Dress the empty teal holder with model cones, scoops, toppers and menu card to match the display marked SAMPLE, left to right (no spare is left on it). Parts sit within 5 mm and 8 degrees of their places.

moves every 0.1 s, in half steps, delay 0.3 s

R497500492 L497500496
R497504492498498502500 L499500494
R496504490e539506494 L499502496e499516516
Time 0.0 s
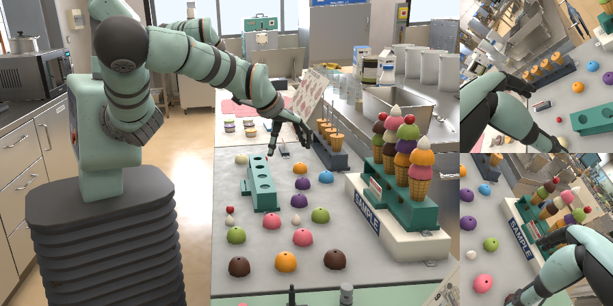C521 R529579468501600502591498542081t513490603i518589604m503590605e450511412 L501558572500600500410500456081t513510603i518411604m503410605e439519621

Re541500491 Le497512517
Re545496489 Le497508517
Re546500486 Le497508517
Re544504487 L497500494e497508517
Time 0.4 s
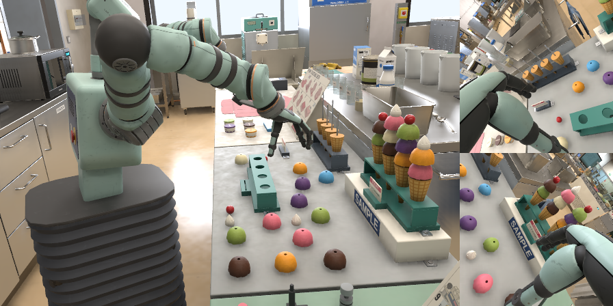C521 R529580468501600501591499542081t513490603i518589604m503590605e451511412 L501558572500600500410500456081t513510603i518411604m503410605e439519621

R497502494e541512487 L499500494e497512517
Re535518490
R497502492
hold
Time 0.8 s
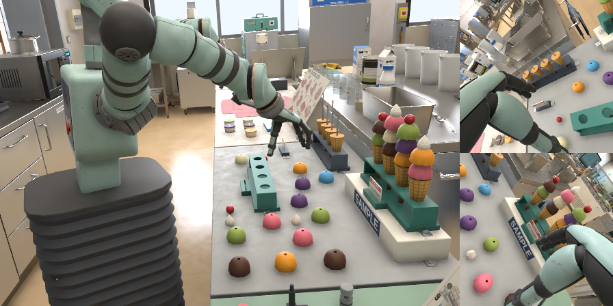C521 R529580468501600501591499542081t513490603i518589604m503590605e454506410 L501558572500600500410500456081t513510603i518411604m503410605e438516621

hold
hold
B500501499
B503505490
L497498496 B509512476
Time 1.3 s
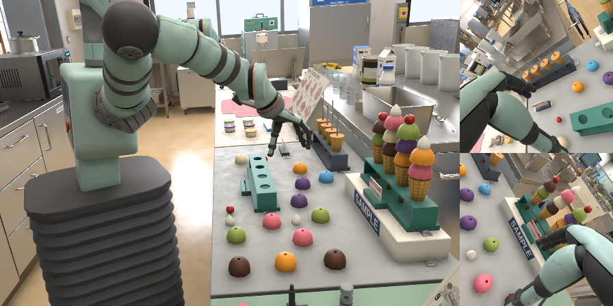C521 R529580468501600501591499542081t513490603i518589604m503590605e455506410 L501559572500600500410500456081t513510603i518411604m503410605e438515621

B515520461
B519527448
B522531438
B525533433
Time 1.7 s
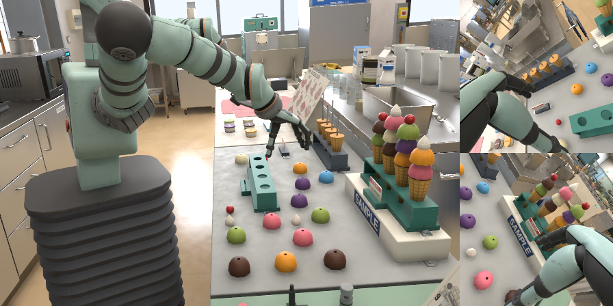C521 R527580466501600501592499539081t513490603i518589604m503590605e452506411 L503558570500600500408500460081t513510603i518411604m503410605e442515623

R508498513 B526534431
R513498516500500500500 B525533433
R508496511 B522530441
B518525452
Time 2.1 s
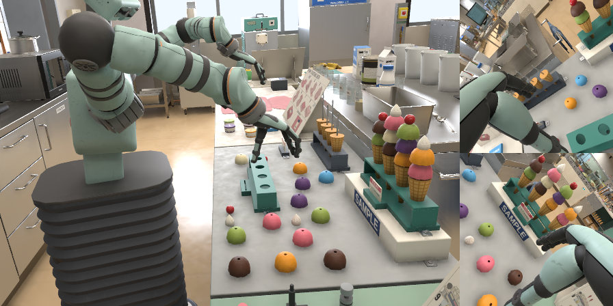C521 R518580457501600501597499522081t513490603i518589604m503590605e438508418 L513558565500600501403501477081t513510603i518411604m503410605e464517631

B513518465
B506510481
hold
hold
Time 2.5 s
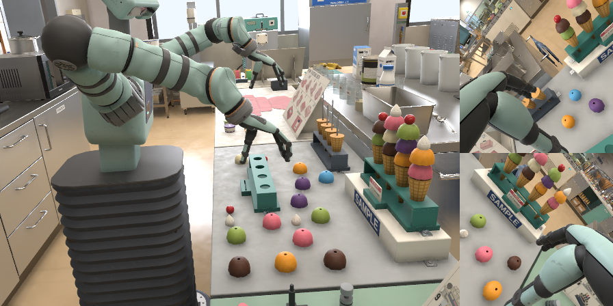C521 R513580456501600501600499504081t513490603i518589604m503590605e424509427 L527559562499600500400499494081t513510603i518411604m503410605e487517633

hold
hold
hold
hold
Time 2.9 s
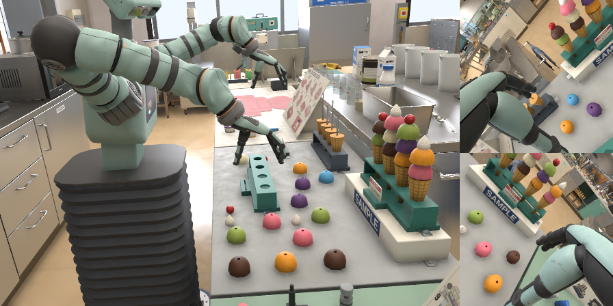C521 R509580453501600501600499501081t513490603i518589604m503590605e421508430 L527558559500600500400500498081t513510603i518411604m503410605e491517633

hold
hold
hold
hold
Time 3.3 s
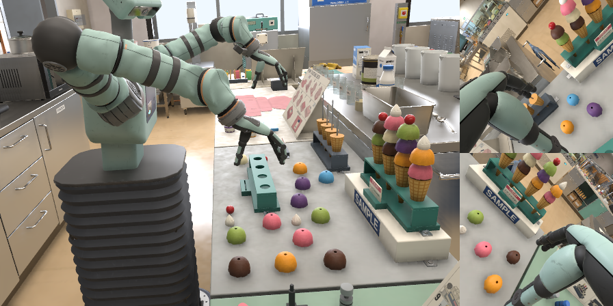C521 R510580453501600501600499501081t513490603i518589604m503590605e421509429 L528559559500600500400500498081t513510603i518411604m503410605e491517633

L530506534496494499500t500495501i500505501m500505500
L559514565490486500500
L569518578488484500500i500505501m500505500
L572520580489484498500t500494500i500505500m500505500
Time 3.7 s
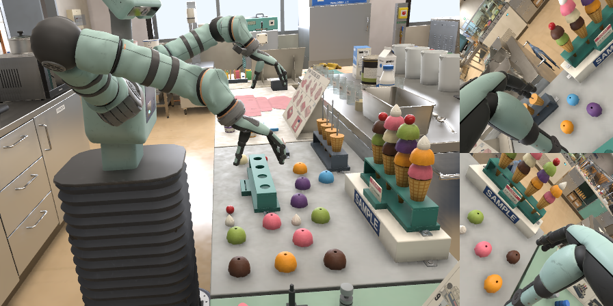C521 R510580453501600501600499501081t513490603i518589604m503590605e421509429 L528559559500600500400500498081t513510603i518411604m503410605e491517633

L569518576489484498500m500505500
L566516572489484498500t500495501i500502500m500501500
L569518574489482496500t500499500m500502500
L569518574489482496500
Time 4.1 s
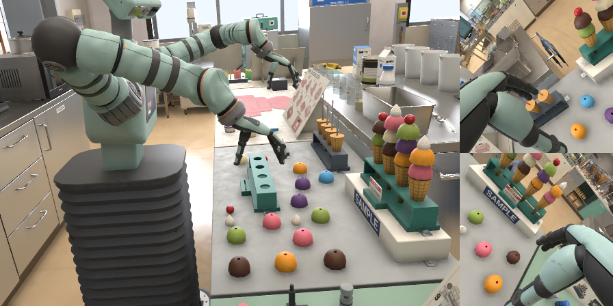C521 R510580454501600501600499501081t513490603i518589604m503590605e421509429 L542563574501600492401500487075t513504604i518418606m504417605e490525644

L569518574489484496500i500501500
L569518574489484496500
L569518574491484495500
L569518574491484493500
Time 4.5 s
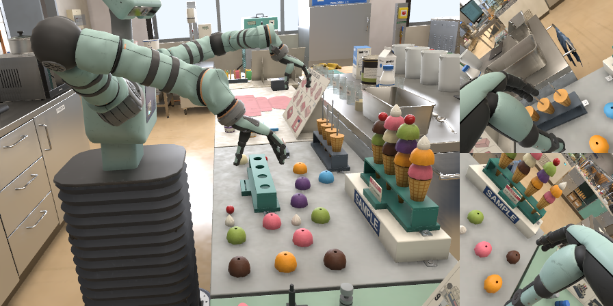C521 R510580453501600501600499501081t513490603i518589604m503590605e421508429 L558567590503599484403499474068t513500605i518420606m504420605e488532650

L569518574489484494500
L566520572491484493500
L564528569491484493500
L561542561491484493500
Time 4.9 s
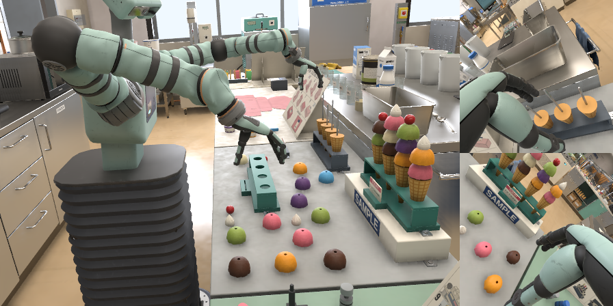C521 R510580453501600501600499501081t513490603i518589604m503590605e421508429 L573572606508597477407499463068t513501604i518421606m504420605e488538652

L548562549493488493500
L532582535497492494500
L515592518499494496500
L505594505
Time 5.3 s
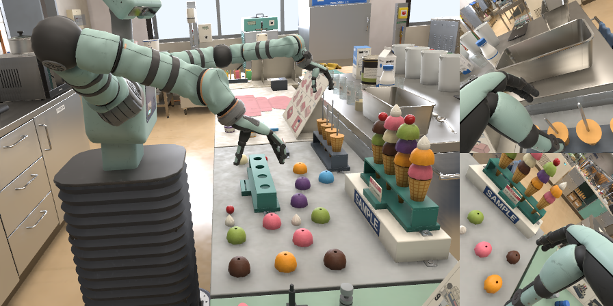C521 R510580453501600501600499501081t513490603i518589604m503590605e421508429 L588579621514595471412499452068t513501604i518421606m504420605e491544648

L500578498
L495556497
L496528499
hold
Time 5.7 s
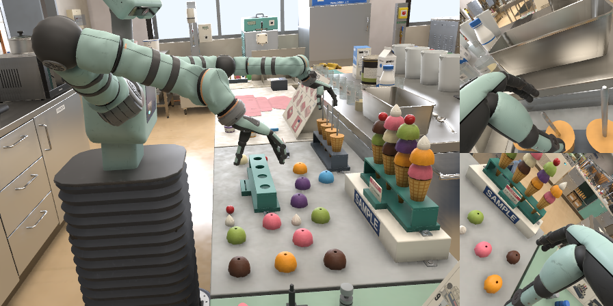C521 R510580453501600501600499501081t513490603i518589604m503590605e421508429 L593599627517594471414500449068t513501604i518421606m504420605e492555644

L496498501
hold
R503500506t500502501i500498501m500497500 L498502500t500497500i500502500m500503500
R524520524506496501500t500508501i500492501m500492500 L498522500t500495500i500504500m500505500
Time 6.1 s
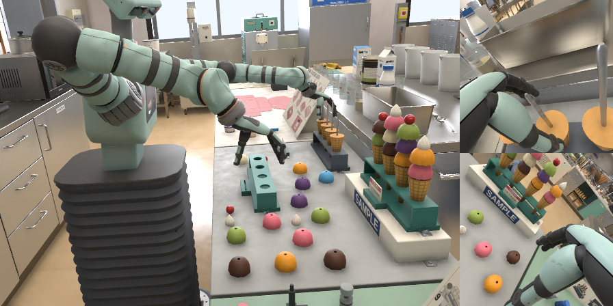C521 R510580453501600501600499501081t513490603i518589604m503590605e421508429 L593607626518594471414500449068t513501604i518421606m504420605e492559643

R548542545512492500500i500492501m500498500 L496542499t500495500i500504500m500505500
R561554551514490500500t500506502i500496501m500497500 L498548498t500495500i500504500m500505500
R563554553514490500500t500501500i500499500m500498500 L498542498t500495500i500504500m500505500
R562552555514490500500t500504500i500496500m500495500 L496522501t500495500i500504500m500505500
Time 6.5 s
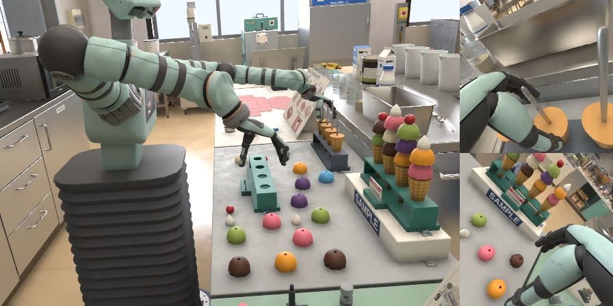C521 R513583457500600504600499503077t513495604i518583606m503585605e424512427 L592611626518594471414500449061t513498604i518424606m504424605e492560642

R560552557514490500500t500502499i500497499m500495500 Lt500495500i500504500m500505500
R558552558514490500500t500501500i500499500m500499500 Lt500496500i500504500m500505500
R560552557514490500500t500505500i500498500m500497500 Lt500496500i500504500m500505500
R562554557512490500500t500501500i500499500 Lt500496500i500505500m500505500
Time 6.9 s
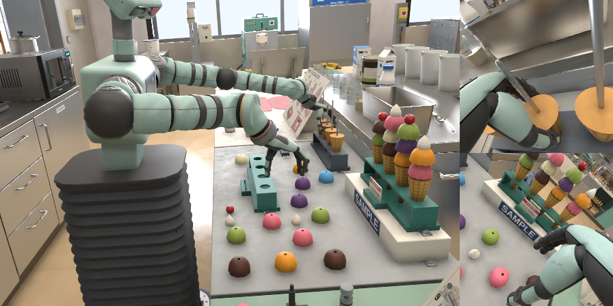C521 R527596469498599516599500511068t513499605i518579606m503582605e441539420 L593618626517594471414500449051t513492604i518428605m504430605e492565639

R562554557512490500500t500503500i500498500m500499500 Lt500501500i500505500m499500500
R562554555514490500500t500499500i500501500m500499500 Lt500499500i500501500m500501500
R559554553514490502500 Lt500493499i500502499m500502499
R553560550512490502500 Lt500487499i500505499m500504499
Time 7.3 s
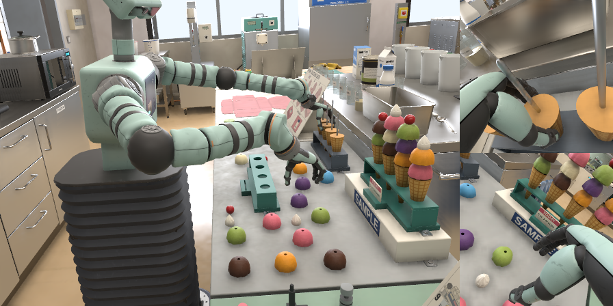C521 R541608482495597525598501519063t513502605i518577606m504578605e456560425 L593618626518594471414500449044t513490605i518433606m504434605e492565640

R545566543510492500500 Lt501485498i500508499m500505499
R528566526
R512554510502500498500 L496488499t501486498i500509499m500506499
R500530502 L494454499e502476510
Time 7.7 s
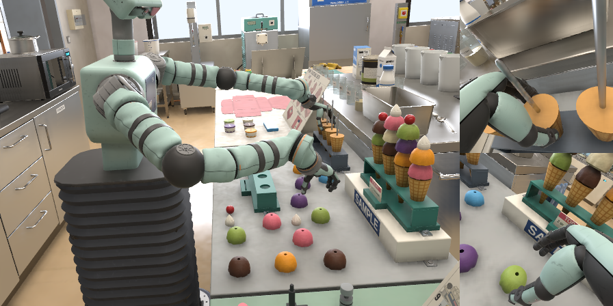C521 R553622493489593535596501526064t513501605i518578606m504578605e469574436 L593618626518594471414500449042t513488604i518433605m503434605e492565640

R498508500 L494416499e501458518
L492396501500502500500e499452520
L488390498498504500500e497450521
L469398487500512500500
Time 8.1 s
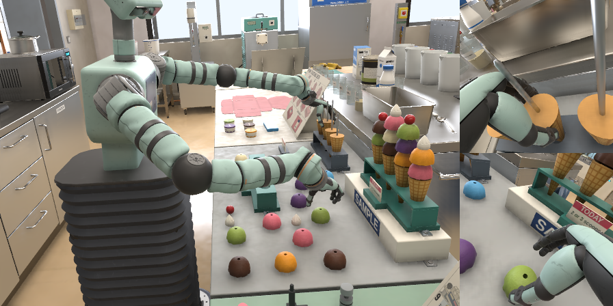C521 R556632496489593536596500527064t513501605i518578606m504578605e472581443 L593612626518594471414500448041t513488604i518434605m503435605e492562641

R498496500 L449410474500520500500
L427440463500528502500
L412468455500534502500
L407486452500538502500
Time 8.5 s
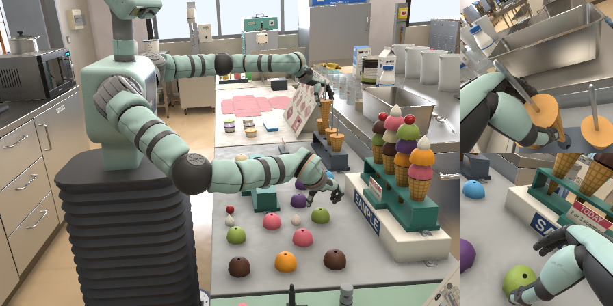C521 R556632496490593536596500527064t513501605i518578606m504578605e472581443 L588590624516594470411501454041t513488604i518434605m503435605e490552649

L407494450500540502500
L407496448498540502500
L407498448498538502500
L407498448500538502500
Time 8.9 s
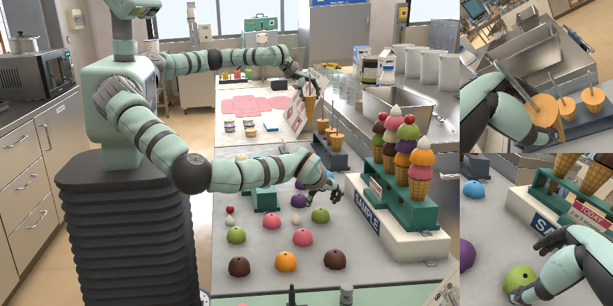C521 R556632496490593536596500527064t513501605i518578606m504578605e472581443 L570584613509594468403501478041t513488604i518434605m503435605e481548661

L405496449500538502500
L405498449500540502500e479490518
L407498448500540502500
L407500448500538502500
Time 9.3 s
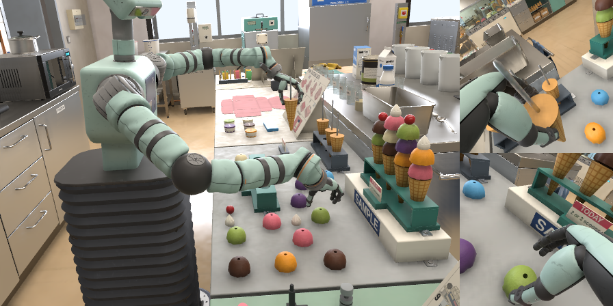C521 R556632496490593536596500527064t513501605i518578606m504578605e472581443 L550584602499595468400501506041t513488604i518434605m503435605e474547669

L409510450500538502500
L420532456500534502500
L435554464498526502500
L460554478498516502500
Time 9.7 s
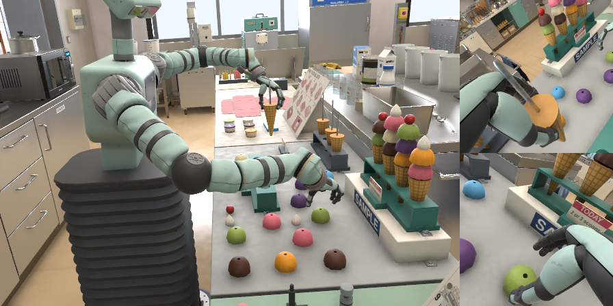C521 R556632496490593536596500527064t513501605i518578606m504578605e472581444 L530585590490595470406501534041t513488604i518434605m503435605e469546672

L482542491
L493522497500502500500
hold
hold
